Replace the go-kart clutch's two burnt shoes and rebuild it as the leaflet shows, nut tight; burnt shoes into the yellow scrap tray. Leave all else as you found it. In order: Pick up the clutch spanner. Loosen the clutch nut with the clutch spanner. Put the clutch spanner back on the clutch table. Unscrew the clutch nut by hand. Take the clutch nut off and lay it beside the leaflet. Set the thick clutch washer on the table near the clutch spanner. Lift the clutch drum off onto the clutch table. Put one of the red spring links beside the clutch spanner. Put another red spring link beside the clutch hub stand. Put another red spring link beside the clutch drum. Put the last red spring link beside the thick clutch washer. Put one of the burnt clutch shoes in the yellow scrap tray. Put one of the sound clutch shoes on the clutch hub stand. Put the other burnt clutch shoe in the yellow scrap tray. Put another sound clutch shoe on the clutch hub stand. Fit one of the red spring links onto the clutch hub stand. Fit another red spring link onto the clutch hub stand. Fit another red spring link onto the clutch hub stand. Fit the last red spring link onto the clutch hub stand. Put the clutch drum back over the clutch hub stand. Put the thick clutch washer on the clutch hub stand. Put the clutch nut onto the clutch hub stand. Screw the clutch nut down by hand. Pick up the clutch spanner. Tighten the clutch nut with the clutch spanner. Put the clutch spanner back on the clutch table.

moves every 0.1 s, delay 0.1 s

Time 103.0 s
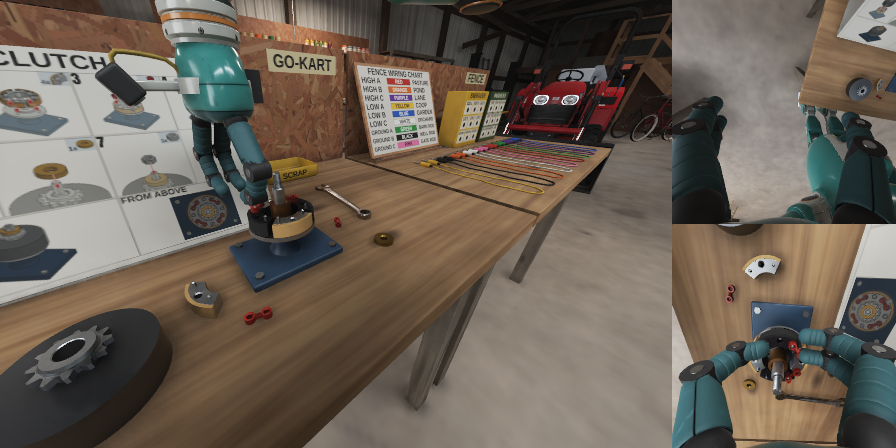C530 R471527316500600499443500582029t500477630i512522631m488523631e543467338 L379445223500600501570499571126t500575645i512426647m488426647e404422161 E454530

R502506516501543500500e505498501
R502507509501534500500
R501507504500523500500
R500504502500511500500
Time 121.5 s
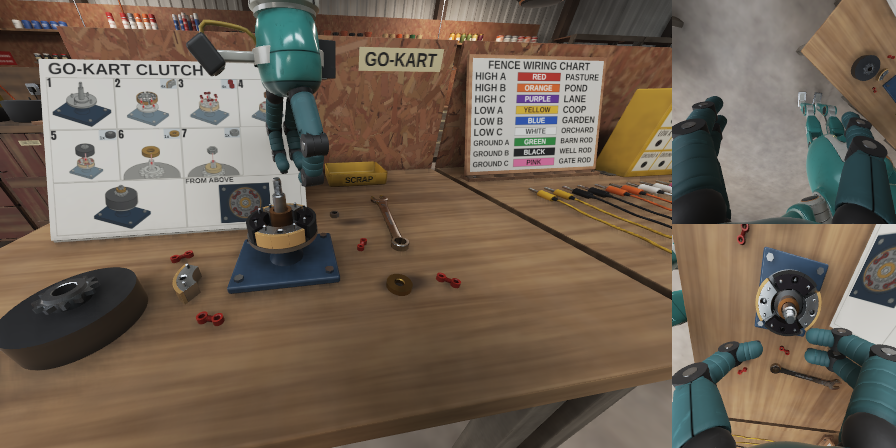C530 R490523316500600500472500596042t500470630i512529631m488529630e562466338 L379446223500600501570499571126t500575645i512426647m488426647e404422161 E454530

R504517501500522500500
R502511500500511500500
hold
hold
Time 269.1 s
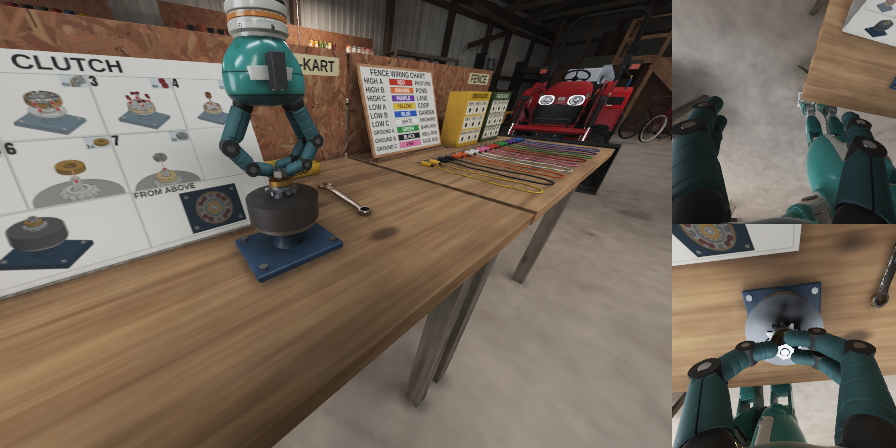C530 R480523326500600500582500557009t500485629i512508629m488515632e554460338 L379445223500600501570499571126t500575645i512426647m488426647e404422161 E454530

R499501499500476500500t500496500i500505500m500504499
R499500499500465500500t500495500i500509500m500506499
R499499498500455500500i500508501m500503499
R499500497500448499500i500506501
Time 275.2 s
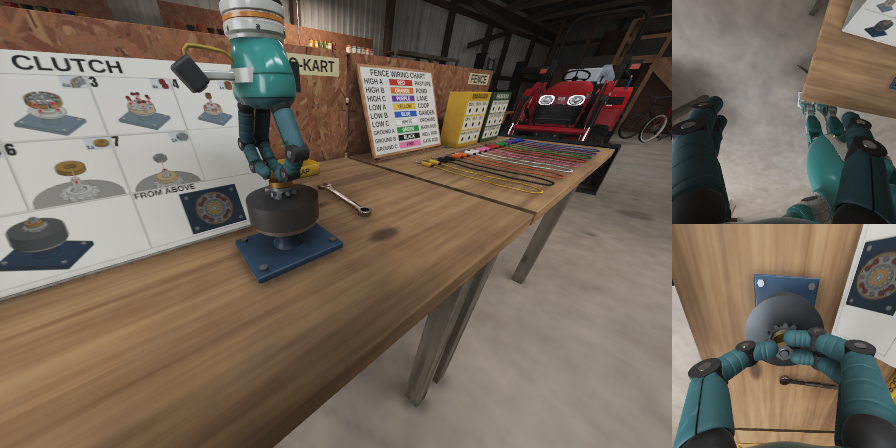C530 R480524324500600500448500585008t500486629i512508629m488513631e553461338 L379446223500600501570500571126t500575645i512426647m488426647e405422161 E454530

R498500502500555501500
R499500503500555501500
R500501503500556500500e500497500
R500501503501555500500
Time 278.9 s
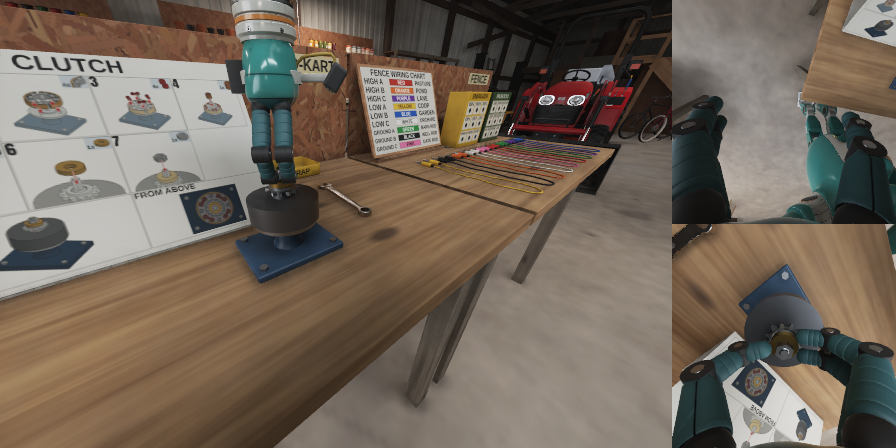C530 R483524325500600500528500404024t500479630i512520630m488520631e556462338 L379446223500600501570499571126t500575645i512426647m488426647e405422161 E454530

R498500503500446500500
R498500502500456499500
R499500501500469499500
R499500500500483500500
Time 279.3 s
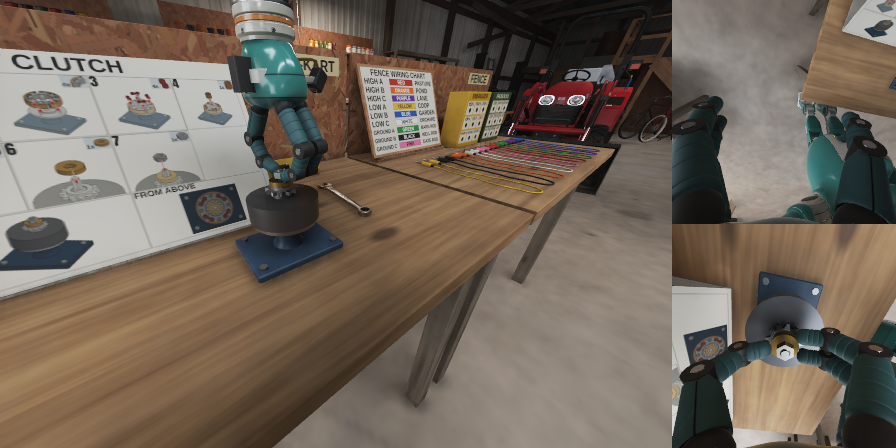C530 R482524326501600500585499447024t500479630i512520630m488520631e555463338 L379446223500600501570499571126t500575645i512426647m488426647e405422161 E454530

R500500500
hold
hold
Rt500507500i500496501m500495500
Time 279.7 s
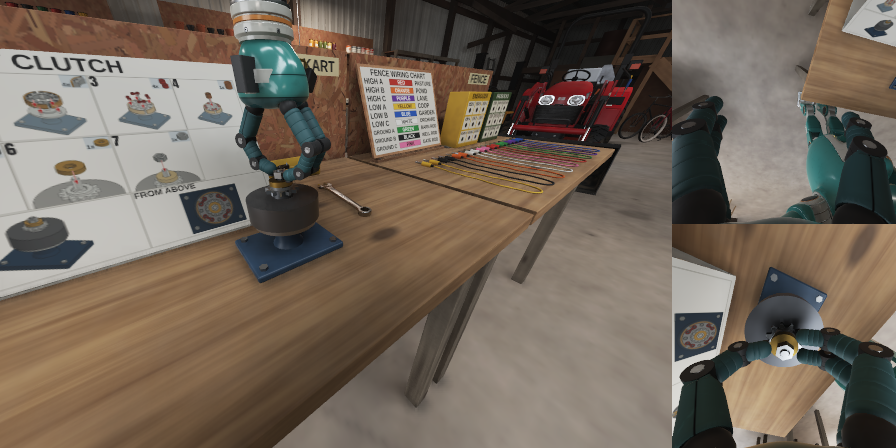C530 R482524326500600500589500455024t500479630i512520630m488520631e555463338 L379446223500600501570499571126t500575645i512426647m488426647e405422161 E454530

hold
Ri500495500m500495500
Rt500503500i500495500m500495500
Rt500497500i500498500m500498500
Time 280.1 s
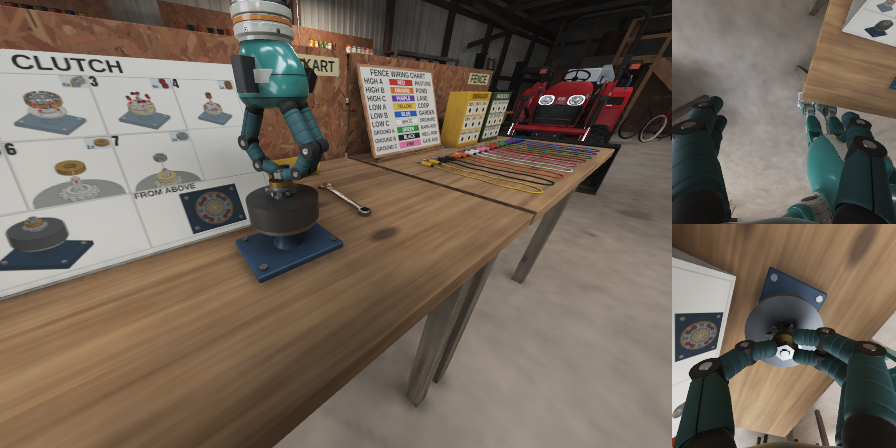C530 R482524326500600500589500455013t500485630i512514631m488515631e555463338 L379446223500600501570499571126t500575645i512426647m488426647e405422161 E454530

Rt500501498i500498499m500498499
Rt500504496i500497497m500496497
Rt500506496i500496497m500495497
R500500500500504500500t500503498i500498499m500496498
R501499499500510500500t500505499i500497500m500494498
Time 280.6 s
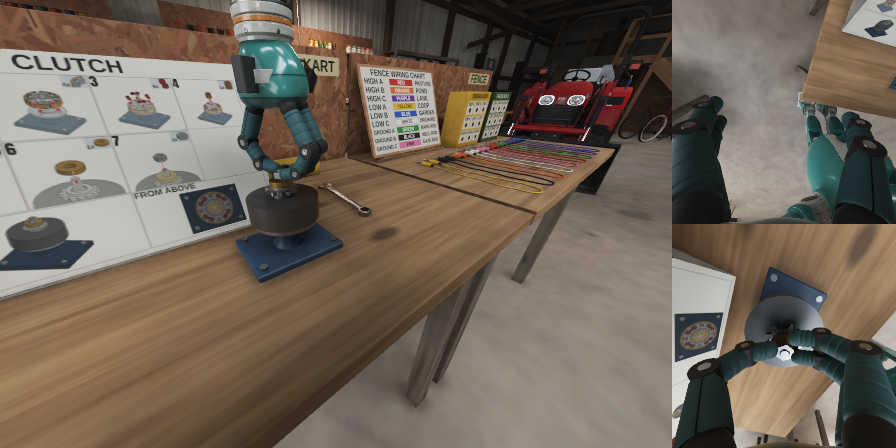C530 R482524326500600500589500454010t500486628i512511628m488514630e556463338 L379446223500600501570499571126t500575645i512426647m488426647e405422161 E454530

R501499499500520500500e501496500
R502500499500532500500t500506498
R502500498500542500500t500506497i500498499m500493497
R502500497500549500500m500492497
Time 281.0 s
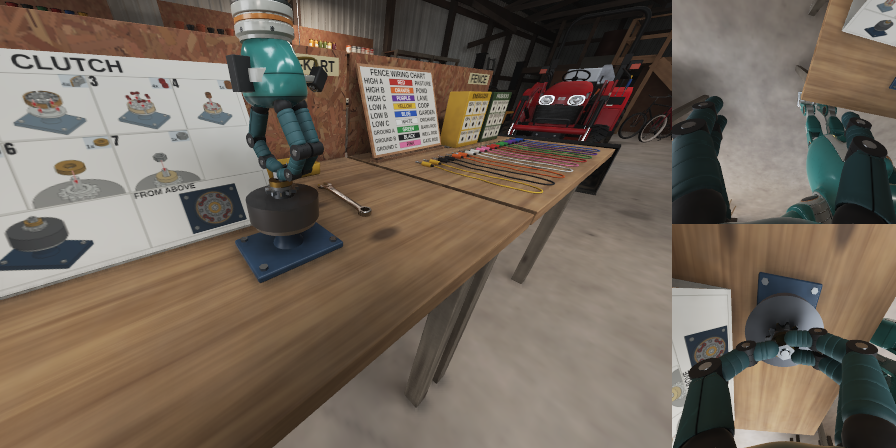C530 R482524326500600500565500424008t500486629i512508628m488514631e556462338 L379446223500600501570499571126t500575645i512426647m488426647e405422161 E454530

R501500497500553500500t500507497i500498500e501497500
R501500496500555500500
R500500496500555500500t500506497
R499500496500555501500i500501500m500493497
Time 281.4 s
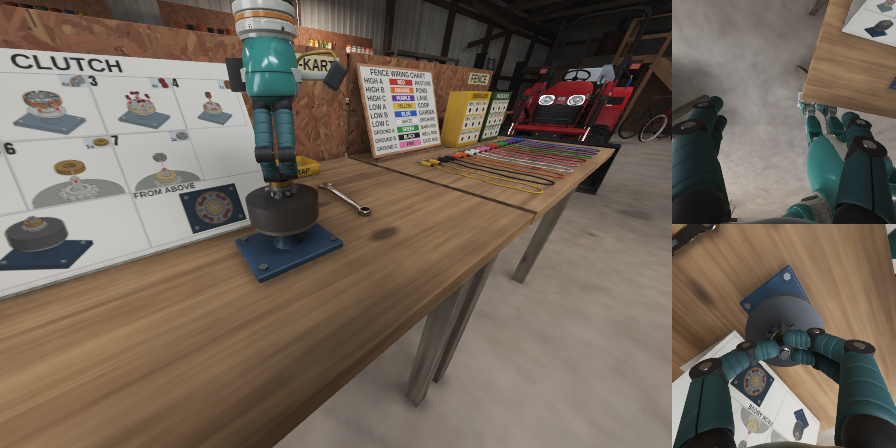C530 R483524325500600500491500400007t500486629i512507628m488514631e556462338 L379445223500600501570499571126t500575645i512426647m488426647e405422161 E454530

R499500496500556501500t500505497m500494497
R498500497500555500500t500504498i500502501e498497500
R497500497500554500500m500495497
R497500498501555500500t500503498m500495498
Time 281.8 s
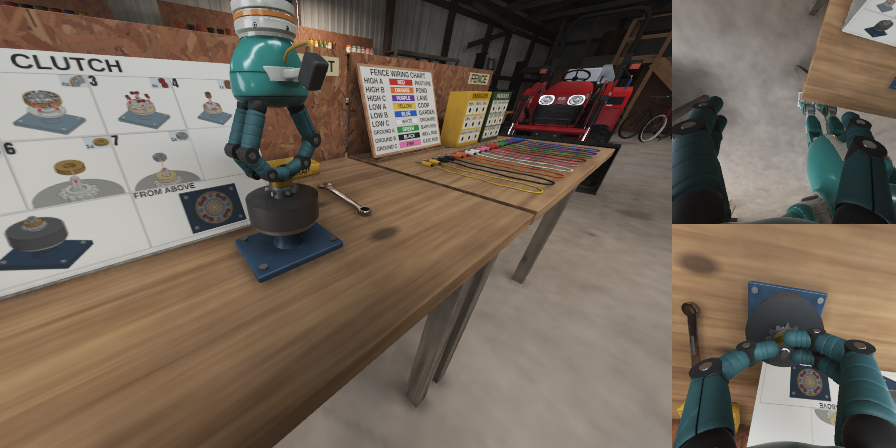C530 R482524323500600500420500440008t500486629i512508629m488514631e556461338 L379445223500600501570499571126t500575645i512426647m488426647e404422161 E454530

R497500498500556500500
R497500499500555501500i500501500
R497500500501554501500e497497500
R497500500501554500500
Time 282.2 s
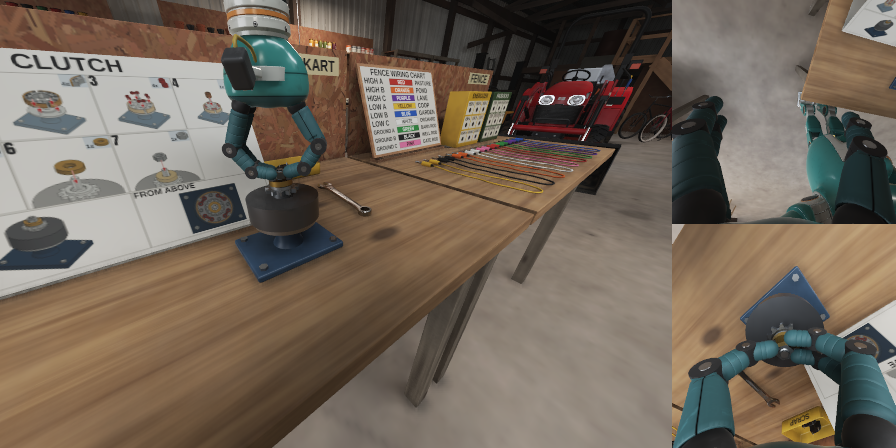C530 R481524323500600500402500519008t500486629i512509629m488514631e554461338 L379445223500600501570499571126t500575645i512426647m488426647e404422161 E454530

R497500501500556500500t500504498m500494497
R497500502500556501500i500499500
R498500502500555501500e499497499
R498500502500555500500
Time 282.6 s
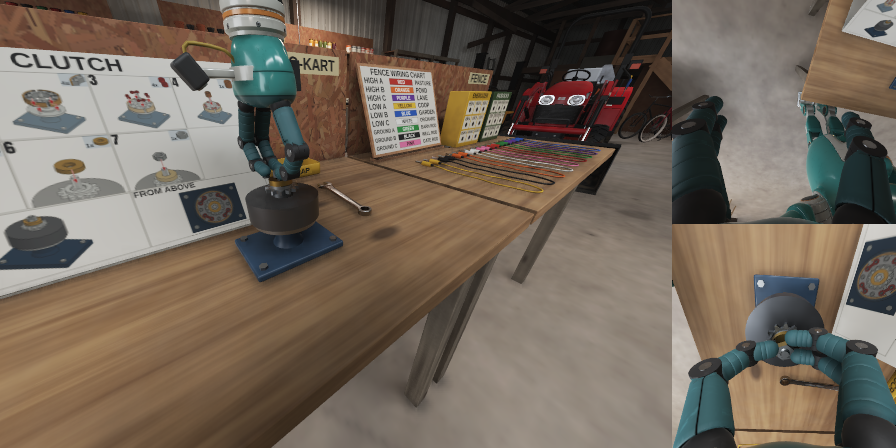C530 R480524324500600500448500586008t500486629i512509629m488514631e553460338 L379445223500600501570499571126t500575645i512426647m488426647e404422161 E454530

R499500503501555500500
R500500503501555500500
R500499503500554500500
R501500503500555500500e501497500
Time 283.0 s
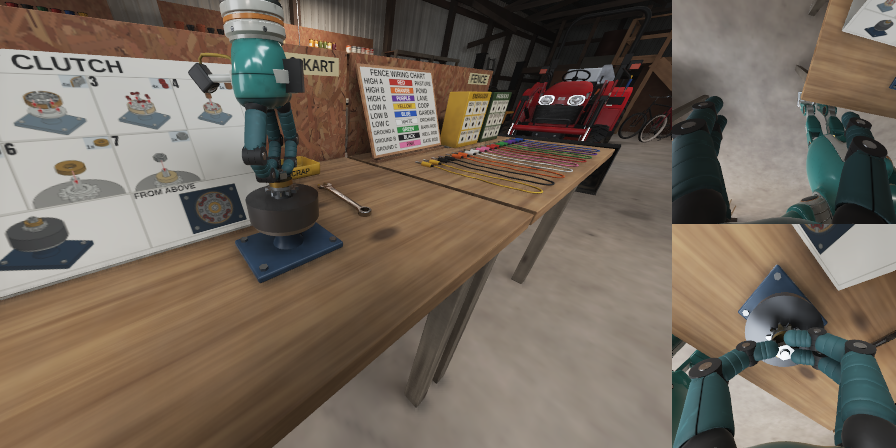C530 R480524325500600500528500596008t500486629i512508629m488514631e553461338 L379446223500600501570499571126t500575645i512426647m488426647e405422161 E454530

R501500502500550500500
R501499501501538500500i500501500
R501500501500524500500m500495497
R500500500500511500500
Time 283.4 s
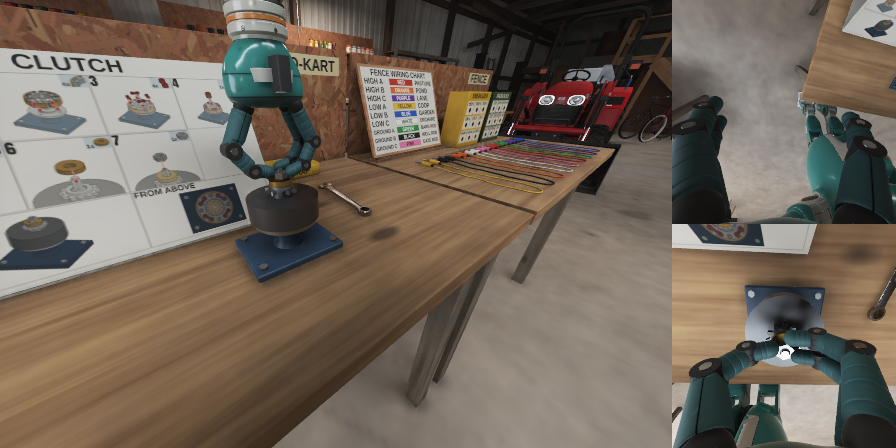C530 R480524326500600500581500559008t500486629i512508629m488514631e554460338 L379445223500600501570499571126t500575645i512426647m488426647e404422161 E454530

R500500500m500494497
hold
hold
R500500500500499500500t500502499m500497498
R500500500500498500500t500501500m500499500
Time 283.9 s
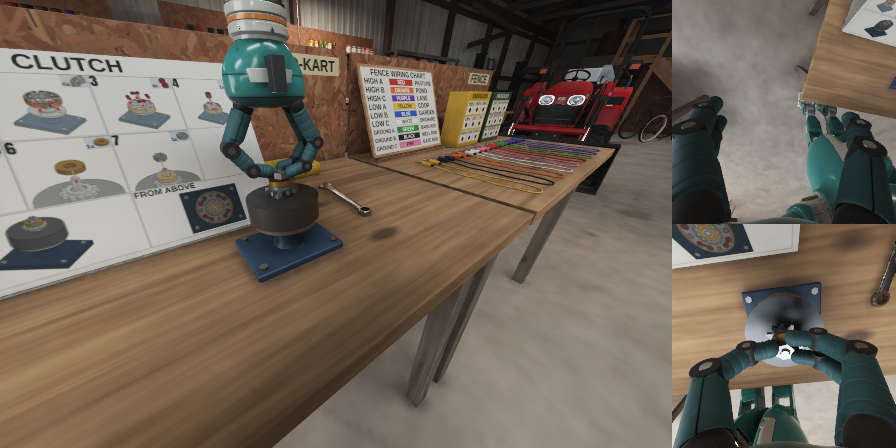C530 R480524326500600500584500555008t500486629i512509629m488514631e554460338 L379445223500600501570499571126t500575645i512426647m488426647e405422161 E454530

R500500500500494500500t500498500i500502500m500501500
R500500500500487500500t500497500i500503500m500503500
R499500499500476499500t500496500i500505500m500504500
R499499498500465499500t500494500i500508501m500506500
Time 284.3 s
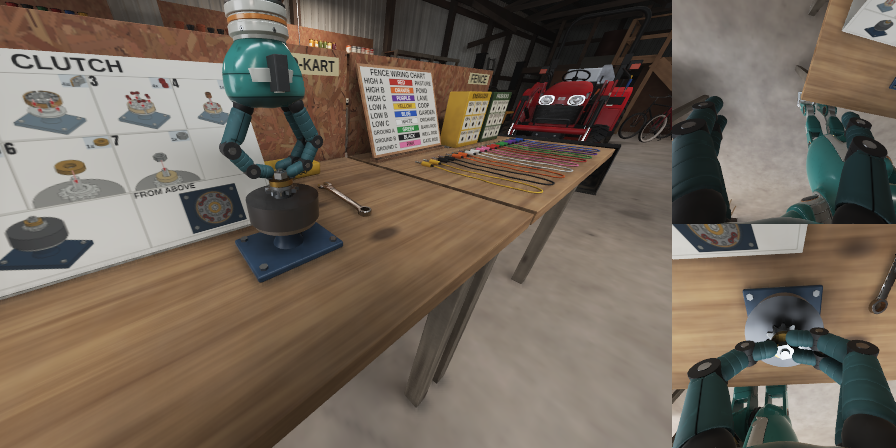C530 R480524326500600500575500567013t500484630i512511629m488516632e554460338 L379445223500600501570499571126t500575645i512426647m488426647e404422161 E454530

R499499498500456500500i500507501m500503499e499498500
R499500498499451500500i500505501
R499500498499449500500t500499500i500503501
R500500497500448500500
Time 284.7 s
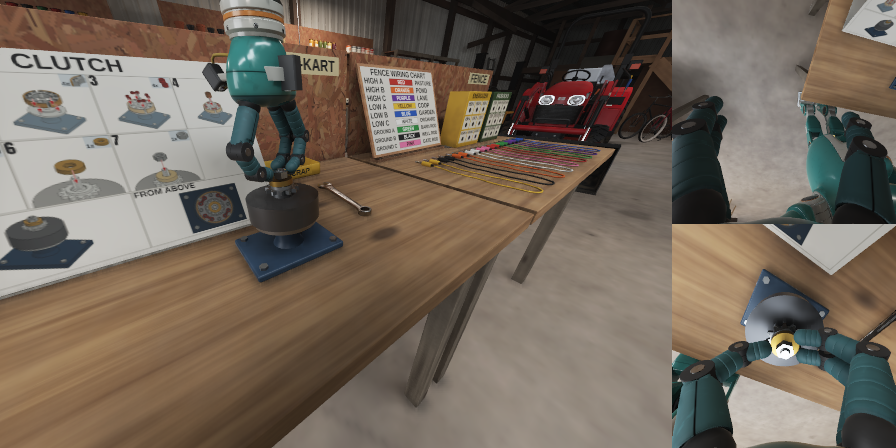C530 R480524325500600500516500599023t500479629i512518630m488520631e553460338 L379445223500600501570499571126t500575645i512426647m488426647e404422161 E454530

R500500497500448500500
R501500498500447500500e499499499
R501500498500448500500
R502500498500448500500
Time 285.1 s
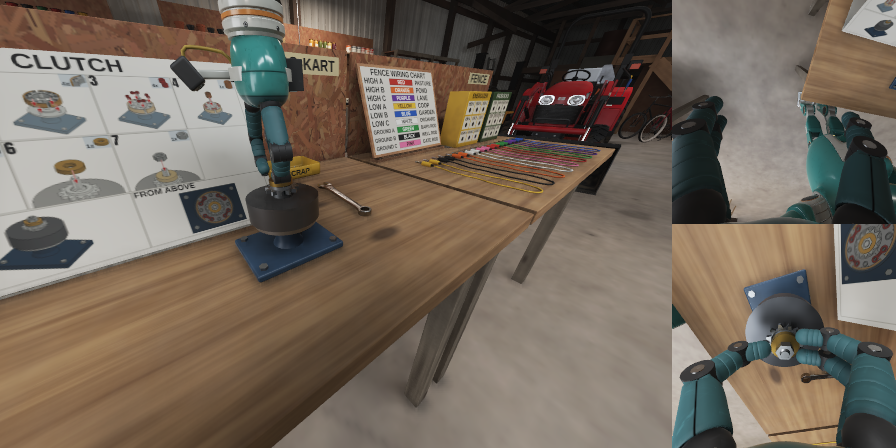C530 R480524324500600501441499581024t500478630i512519631m488520631e554461338 L379445223500600501570499571126t500575645i512426647m488426647e405422161 E454530

R503501498499448499500
R502500499500447499500
R502500500500447500500e503498500
R503500500499448500500
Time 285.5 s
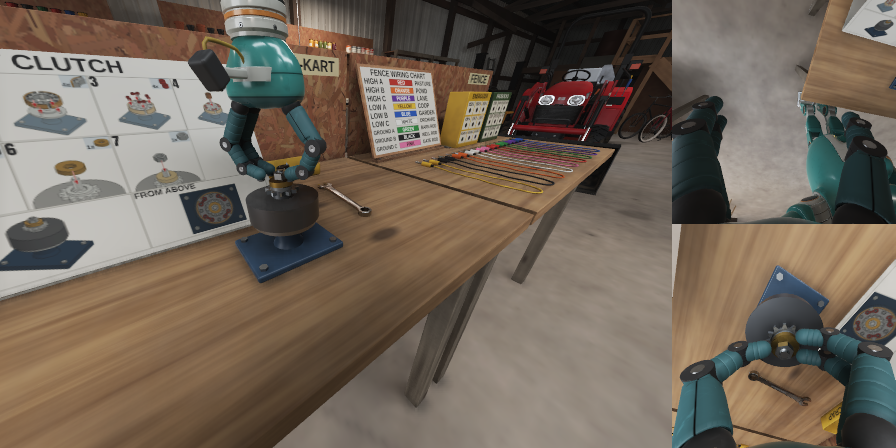C530 R481524323500600500401500514024t500478630i512519631m488520631e554461338 L379446223500600501570499571126t500575645i512426647m488426647e405422161 E454530

R503499501499448500500
R503500501500448500500
R502500502500448500500
R501500502500448500500
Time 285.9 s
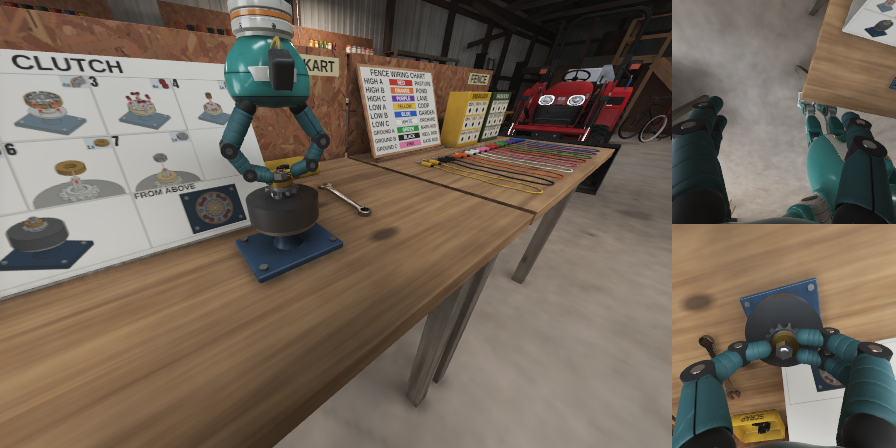C530 R482524323499600500420499439024t500478630i512519631m488520631e556462338 L379446223500600501570499571126t500575645i512426647m488426647e405422161 E454530

R501500502500448500500e501498500
R501500502500449499500
R501500502500458499500
R500500502500470500500
